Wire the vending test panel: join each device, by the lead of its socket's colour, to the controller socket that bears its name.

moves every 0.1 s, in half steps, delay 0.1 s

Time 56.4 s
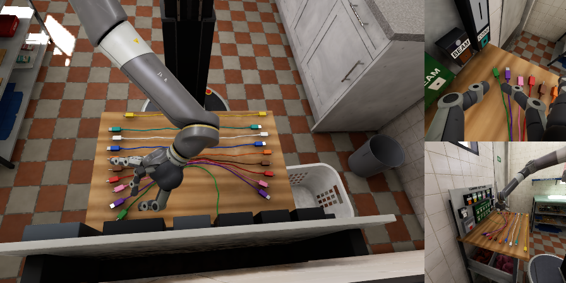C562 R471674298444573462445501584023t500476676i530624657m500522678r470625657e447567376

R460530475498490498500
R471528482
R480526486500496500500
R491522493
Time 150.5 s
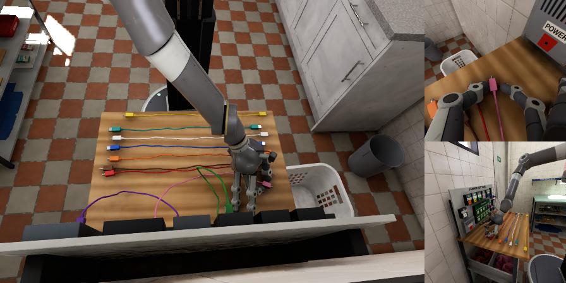C562 R566687315557573462444500417021t500475676i530625657m500520678r470626656e470559363

Rm500495500
Rm500495500
Rm500494500
Rm500494500
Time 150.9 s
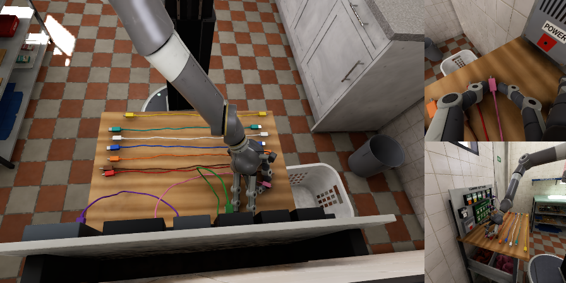C562 R566687315557573462444501417017t500474676i530625657m500514678r470626656e470559364

Rm500494500
Rt500505498i500499501m500494497
R497502496t500513496i500494505m500484492r500494505
R498494498502502500500t500520493i500493506m500475486r500493506
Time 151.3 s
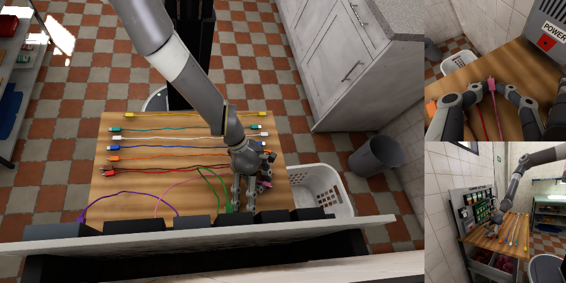C562 R565687315557573462444501417012t500474676i530624657m500510678r470625656e470559364

R497476504502506498500t500521492i500493506m500475486r500493506
R496458517502508498500i500492506m500474486r500492506
R493448535500516500500t500515495i500492506m500481491r500492506
R487448554500524500500t500512496i500492506m500484493r500492506
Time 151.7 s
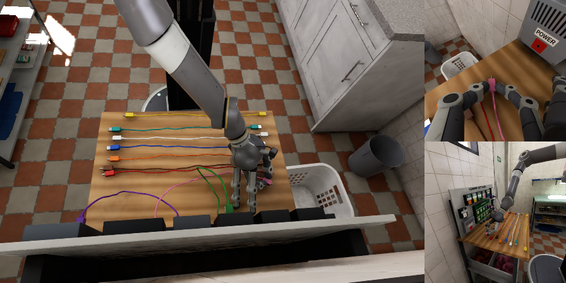C562 R564680317555573460440501420010t500476676i530615665m500509677r470617663e469553364

R483454569500528500500t500514495i500492505m500481491r500492505
R478458578500532500500t500516494i500492505m500478489r500492505
R476458580500536500500t500518493i500492505m500476487r500492505
R477456574500536500500t500520492i500492504m500473485r500492505
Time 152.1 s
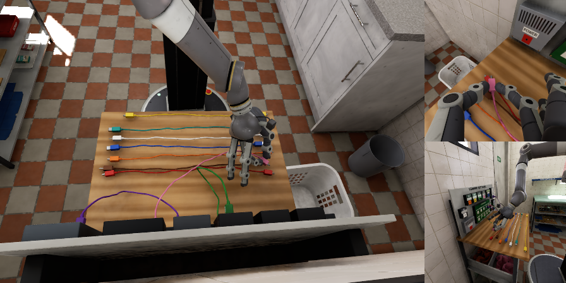C562 R560670332545573448423502436010t500476676i530606671m500509678r470607670e469542365

R476452562500536500500i500494503r500492505
R473448552500534500500m500474486r500493504
R465442541500532500500i500496502
R458436530498530500500
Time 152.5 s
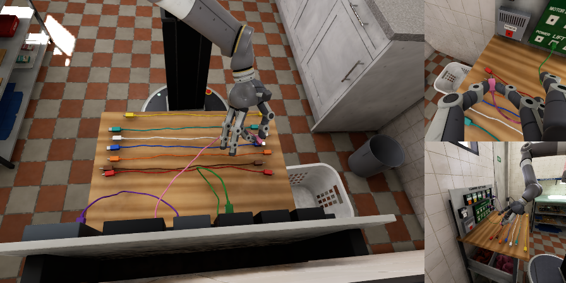C562 R553659345530573439409502459009t500476676i530599674m500509677r470599675e466539366

R448432515498528500500
R440430502500524500500
R434430487500520500500
R432434475500518502500
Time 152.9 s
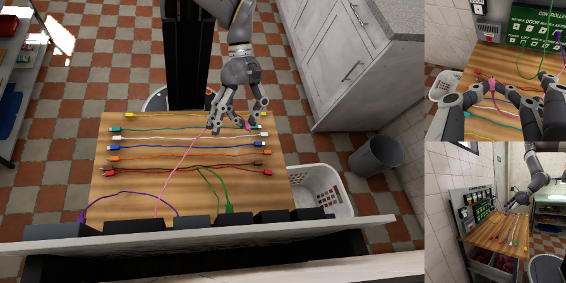C562 R541644347517573434403502477009t500476676i530596676m500509677r470597676e460529371

R433438462500516502500
R435442454500514500500e468420565
R438446444498512500500t500518493i500498500m500476488r500499500e474430564
R441452435498512500500t500513496i500498501m500484493e487438556
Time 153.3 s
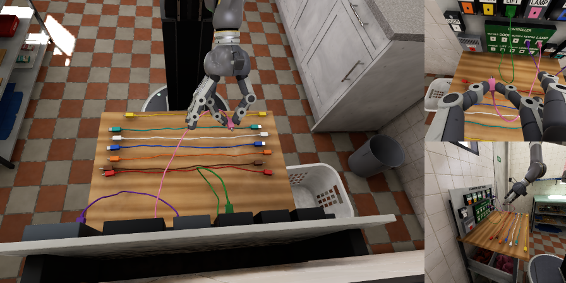C562 R526630339509573432401502489009t500476676i530596676m500509677r470597676e453509385

R448460426500510500500t500509497i500498501m500489495r500498500e496450545
R453466419500510500500i500499500r500497501e502462530
R454474413500512500500r500498501e506478513
R458480411500512500500e508490501
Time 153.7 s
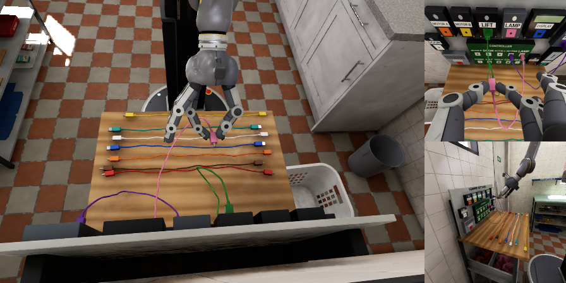C562 R514621322503573432400502497011t500476676i530593677m500510678r470594676e452498395

R464488408500510500500t500510497i500501500m500486494
R470498409500510498500t500512496m500483493
R476506412498510498500t500514495i500501500m500481491r500501500
R483510419498508500500t500516494m500478489e512530466
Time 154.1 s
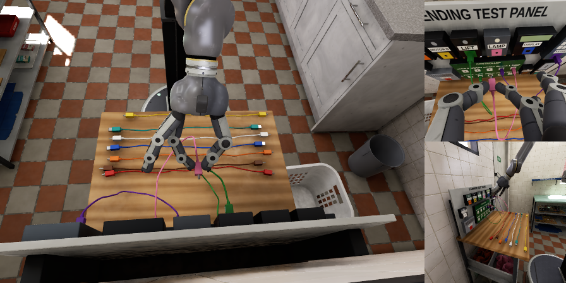C562 R506620301498573432400503505010t500476676i530594677m500510678r470594677e454497393

R492514437500506500500t500518493m500476487e510530468
R496514454500506500500t500520492m500473485
R500510472m500473486r500500499
R502506486t500517493m500477488
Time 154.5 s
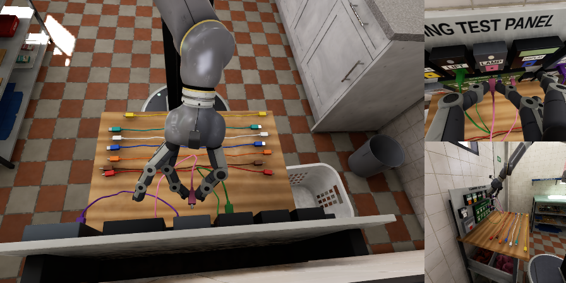C562 R504623288495573432401503510009t500476676i530594677m500509677r470595677e457503386

R501504496t500515494i500499500m500479490r500499500
Rt500509497m500488495r500498501
Rr500499501
Rm500488495
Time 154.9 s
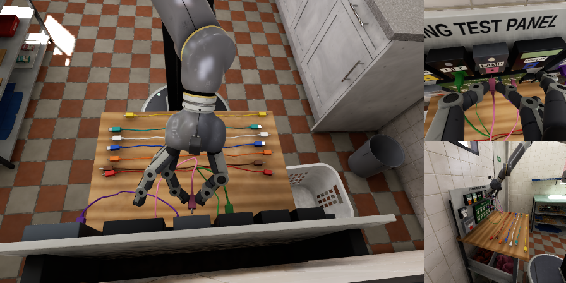C562 R504624287495573432401503510010t500476676i530593677m500510678r470594677e458505384

Ri500501500
R500500498
R495500493500498498500
R492500487500496498500
R494500485
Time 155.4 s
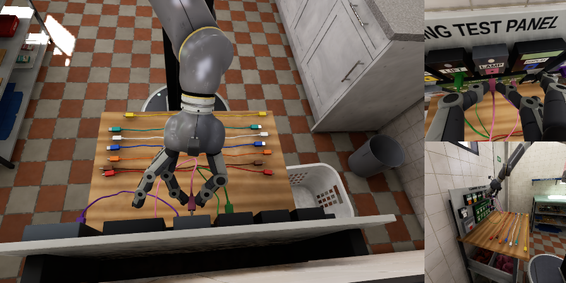C562 R504624285496573432400504509010t500476676i530594677m500510678r470594677e457505385

R498500486
R502500488
R501500490
R499500490
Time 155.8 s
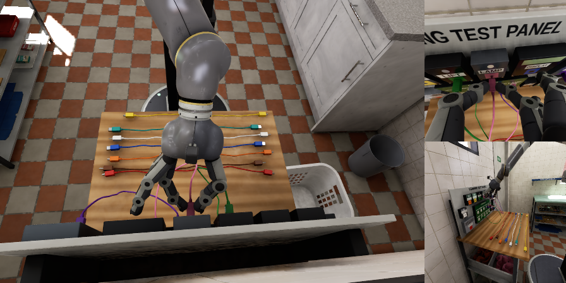C562 R504624283497573432400504508010t500476676i530594677m500510678r470594677e458506384

R500500488t500511496m500485493r500501499
R501502490t500513496m500482492
Rt500514495m500479490
Rt500516494m500476488
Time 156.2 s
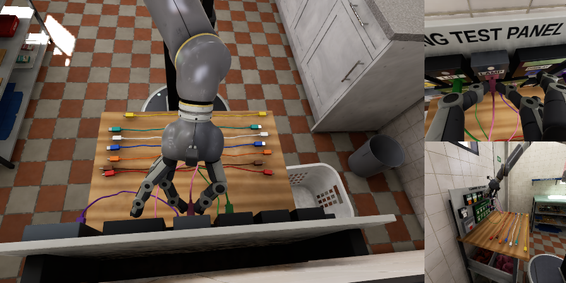C562 R504624282497573432400504508010t500477675i530594677m500510678r470594676e458506383

Rt500518493m500474486
Rm500473486
R499502492t500518493
R499502490
R498502488
R498504484
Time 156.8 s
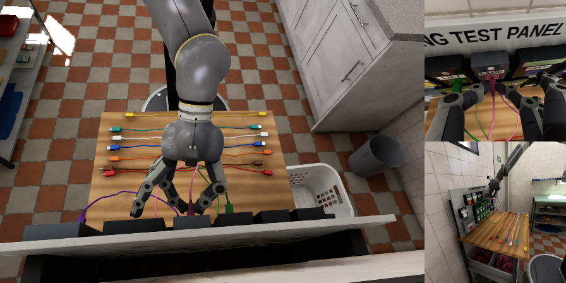C562 R504624282497573432400504508009t500477675i530594677m500510678r470595676e458506383

R499504478
R499504478
R497504478m500472485
hold
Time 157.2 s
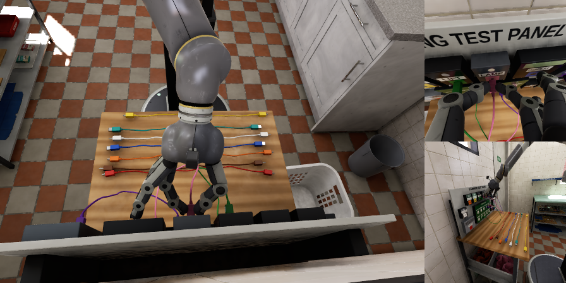C562 R504624281498573432400504508009t500477675i530594677m500510677r470595676e459506383

hold
hold
R498502488t500521491i500501499m500467481r500501500
R499500494t500520492i500502499m500469483
R501500494t500507498i500501500m500489496
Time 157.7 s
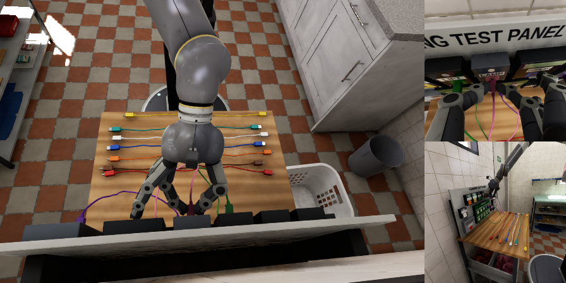C562 R504624281497573432400504508009t500478675i530594676m500510677r470595676e459506383

Rt500499500i500499501m500501500r500499500
Rt500498500m500502500
Rt500496500m500503500
hold
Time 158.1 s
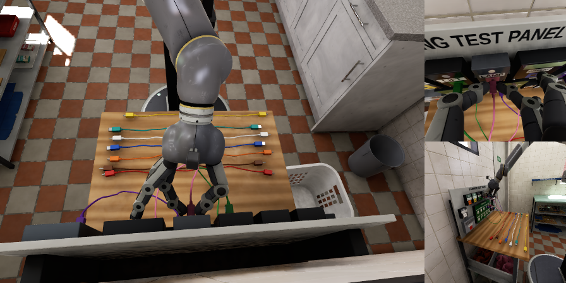C562 R504623280497573432400504508013t500476675i530594677m500512678r470595676e459506383

Rt500497500m500502500
hold
R500502502500498502500t500499500i500514492m500507500r500513493e494506501
R499510508501496504500t500501501i500521488m500507500r500517491
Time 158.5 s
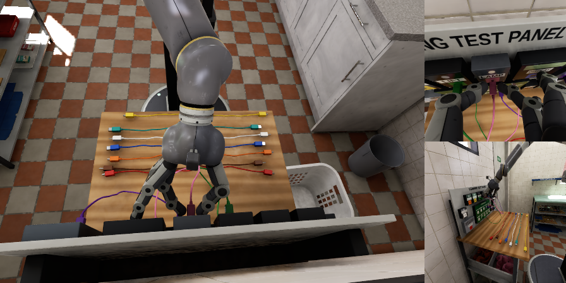C562 R504623280497573432400503508018t500473675i530594677m500514678r470595676e459506383

R498516514501494506500t500503501i500522486m500507500r500521487
R499512510i500516489r500518488
Ri500511492
Rr500507495
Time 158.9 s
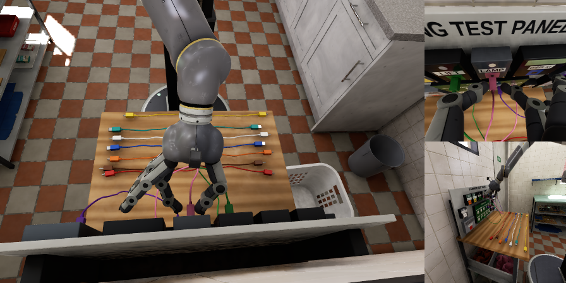C562 R504626282497573432400500505023t500474676i530616664m500521678r470615664e458507382

Rt500504500i500505496m500496500r500505496
Rt500501500
Rm500495500
R500500500t500499500m500495500
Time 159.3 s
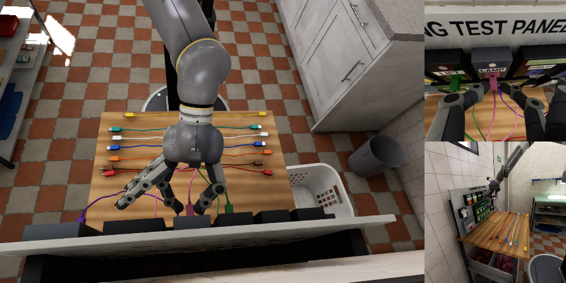C562 R504626282497573432400500505019t500476676i530625657m500519678r470625657e458507382

Rm500495500
Rm500495500
Rm500495500
Rm500495500
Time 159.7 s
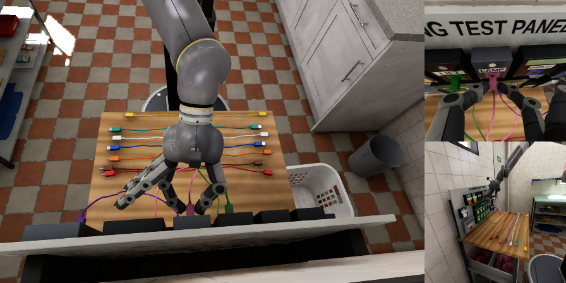C562 R504626282497573432400500505015t500476676i530625657m500514678r470625657e458507382

Rt500507498m500491497r500499501
Rt500521492i500497503m500472485r500496503
Rt500534484i500493506m500457470r500493506
Rt500536480i500491508m500452464r500492507
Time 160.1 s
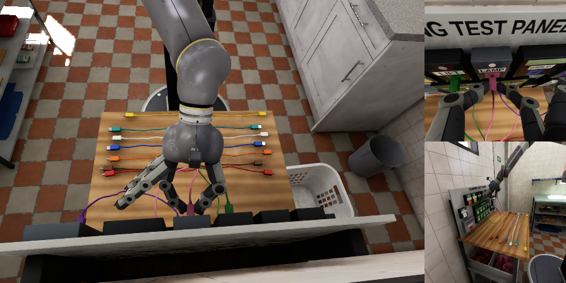C562 R504626282497573432400500505010t500477676i530623658m500511678r470622659e458507382

R500500500t500536481i500492507m500452464r500492506
R499500492i500492506r500492506
R500498482i500492506m500451464r500492506
R499498474i500494504r500492505
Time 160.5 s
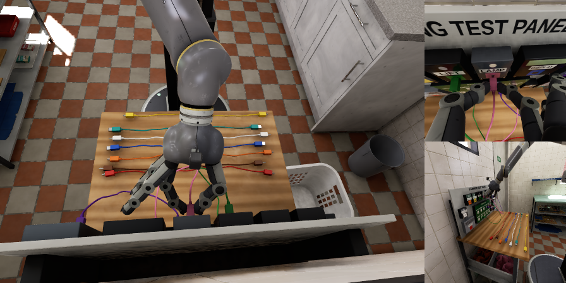C562 R504626282497573432400501505008t500479675i530613667m500511677r470613666e458508382

R498498470t500534482i500495503r500492505
R498498468r500496502
R498498466i500496502r500495503
R498500472i500495503r500495503
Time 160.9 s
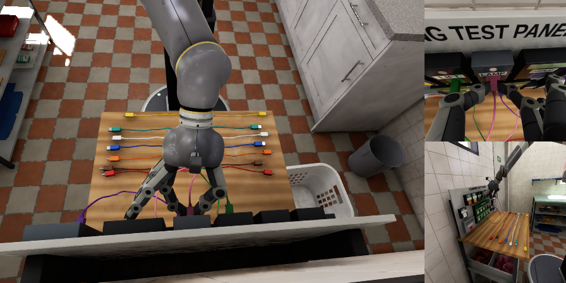C562 R504626280497574432400501505008t500480674i530607671m500512677r470605671e460508381

Ri500494503r500495503
hold
hold
Ri500496502
hold
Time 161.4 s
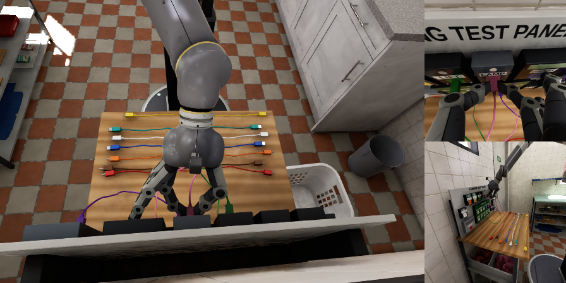C562 R504626280497574433400501505008t500480674i530600674m500512677r470600674e460507381

R499500474t500524489m500462478
R500500482t500507497i500501499m500488495
R501500492t500499500i500502499m500500501
R499500494498500500500t500498500m500501500
R500498498t500499500m500499500
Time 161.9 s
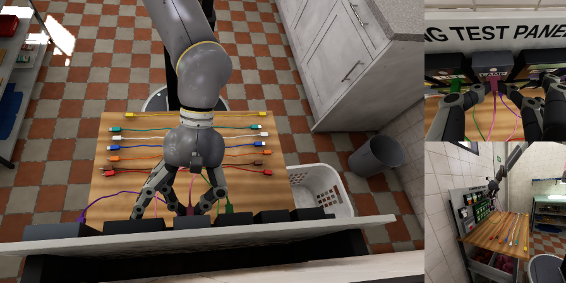C562 R504626280497573432400500505011t500479674i530599675m500513678r470600674e460507381

R499494508t500498500m500500499
R501484520t500497500m500502499
R503470538t500496500e491470525
R507460556500498500500t500498500m500502499
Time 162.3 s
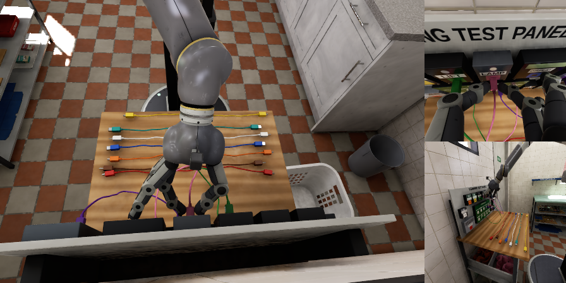C562 R504624282497573432400500505015t500477674i530600674m500515678r470600674e460505383

R513458571500492500500t500501500i500508495m500506500r500508495
R518462578500486500500t500502501i500516490r500514491
R523474582500478500500i500516490r500515490e477464553
R527486583502470498500t500500501i500515489r500514490e463480553
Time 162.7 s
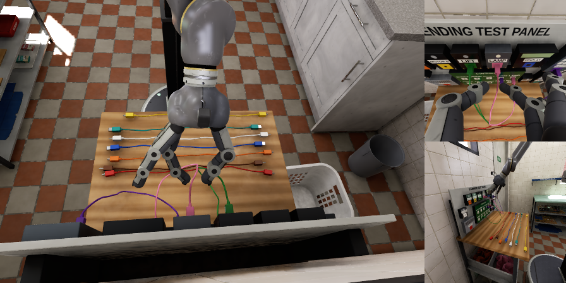C562 R507615297501573431400500499021t500476674i530607670m500520678r470606671e457494393

R531498583502466498500i500510492r500512491e456494546
R535508580500462500500i500507494m500501500r500509493
R541520579500462498500i500505496
R544528577502462498500r500502498
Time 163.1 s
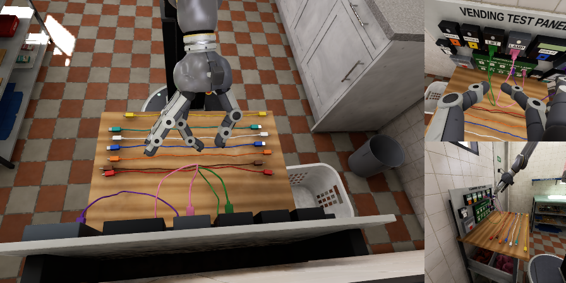C562 R513613313515573433402500478022t500476675i530621660m500522678r470621660e449492403

R548538570502462498500r500501499
R553548564500462498500
R556558555500462498500r500503497
R554566545502464500500
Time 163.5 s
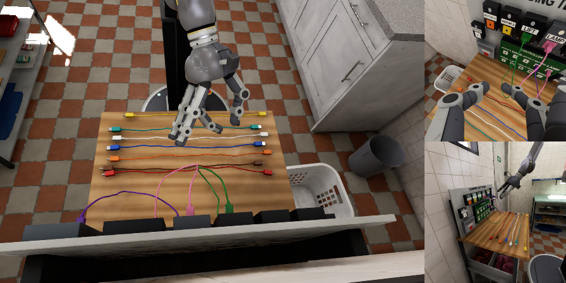C562 R526622331536573442415501448023t500476675i530625657m500523678r470623659e439501404

R557574535502464500500
R557580523502466498500
R554584511502470498500
R552586499500474500500
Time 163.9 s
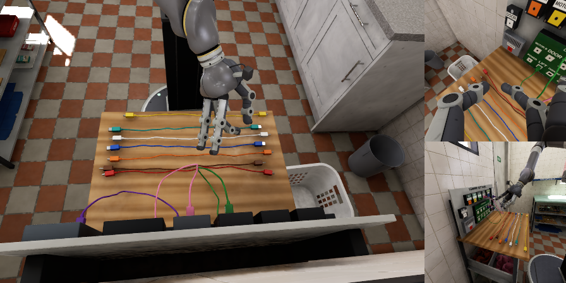C562 R539638340551573454432502426023t500476675i530625657m500523678r470622659e437519393

R551588489500480500500
R548588480502488500500
R543582474
R537574473500500502500e534574463
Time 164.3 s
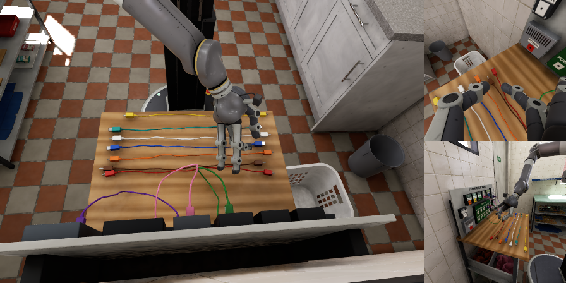C562 R551658338558573464445502416023t500476675i530625657m500523678r470622659e442538380

R529560474
R521546479
R514530484
R507516491
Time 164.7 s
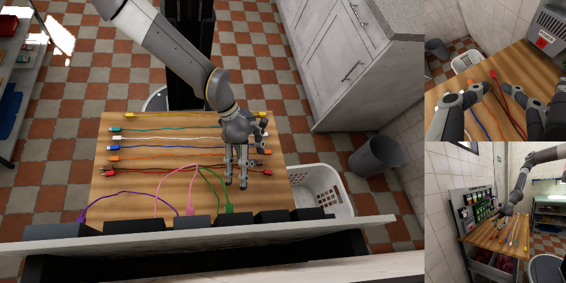C562 R558672332558573464445502416023t500476675i530625657m500523678r470622659e449553374

R504506497
hold
hold
hold
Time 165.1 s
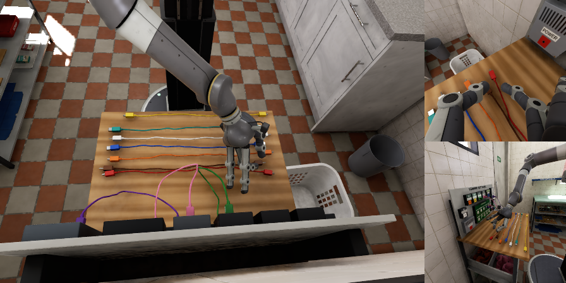C562 R559675331558573464445502416023t500476675i530625657m500523678r470622659e450555373

R500500498500498500500
R505504495500496500500
R515510490500492500500
R528522482500486500500
R535530475500480500500
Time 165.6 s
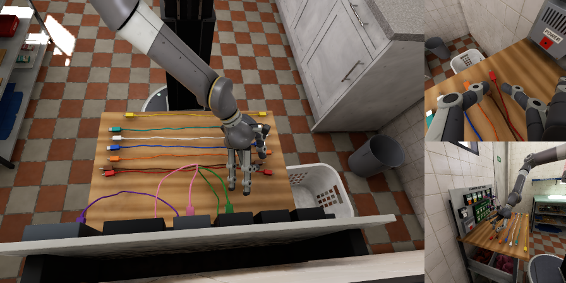C562 R560676330559573466448502414023t500476675i530625657m500523678r470622659e452555372

R534534479500482500500
R524532485500486500500
R513530492
R504528497
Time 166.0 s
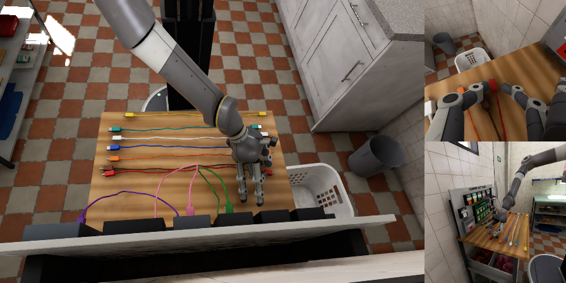C562 R567683325563573474460502408023t500476675i530625657m500523678r470622659e460560368

R500520500
R498514500500500500500t500503500m500496500r500502498
R497512496t500504500
R495508493m500496500
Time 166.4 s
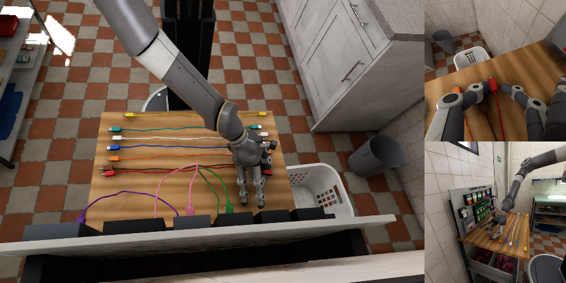C562 R568687325563573474461500408023t500476675i530625657m500522678r470624658e462564367

Rt500504500m500496500
Rt500504500m500496500
Rt500505500m500496500
Rm500495500
